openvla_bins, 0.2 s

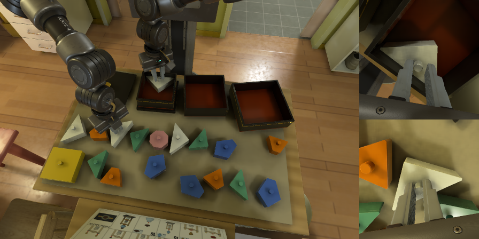R -222 33 705, -1 46 89, 72 -61 33, 12. L -82 -168 774, -1 46 89, -91 36 -20, 18. Base. Camera 696, 1 -46 -89

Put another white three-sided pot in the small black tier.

128 128 128 128 128 128 20 129 118 104 128 128 128 43 128 128 128
